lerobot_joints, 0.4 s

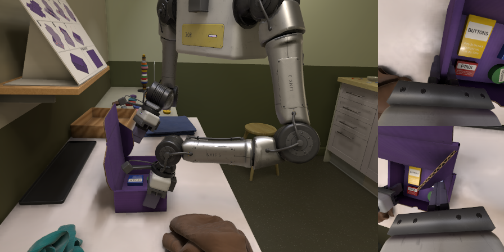R joints -9 16 -48 127 -22 -90 60, 299 -79 153, 53 -5 -85, -21 -98 -7, 0. L joints 4 27 -47 104 16 -68 16, 362 124 36, 29 -18 -94, -54 -84 -1, 9. Torso joints 492. Base. Camera 703 710 507, -60 -73 -33, -78 62 4
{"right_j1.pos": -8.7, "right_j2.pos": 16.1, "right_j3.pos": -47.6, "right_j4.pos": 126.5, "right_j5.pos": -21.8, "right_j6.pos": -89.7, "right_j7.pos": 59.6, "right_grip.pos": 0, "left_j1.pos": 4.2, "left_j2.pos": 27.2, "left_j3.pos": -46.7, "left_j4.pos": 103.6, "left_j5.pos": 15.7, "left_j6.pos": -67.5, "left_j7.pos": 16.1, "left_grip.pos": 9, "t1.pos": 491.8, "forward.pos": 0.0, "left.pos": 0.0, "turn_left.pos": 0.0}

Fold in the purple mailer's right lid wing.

{"right_j1.pos": -6.0, "right_j2.pos": 8.9, "right_j3.pos": -45.0, "right_j4.pos": 118.6, "right_j5.pos": -31.6, "right_j6.pos": -92.5, "right_j7.pos": 68.2, "right_grip.pos": 0, "left_j1.pos": 4.1, "left_j2.pos": 27.2, "left_j3.pos": -47.0, "left_j4.pos": 103.6, "left_j5.pos": 15.8, "left_j6.pos": -67.3, "left_j7.pos": 15.8, "left_grip.pos": 7, "t1.pos": 491.7, "forward.pos": -0.1, "left.pos": 0.1, "turn_left.pos": 0.0}
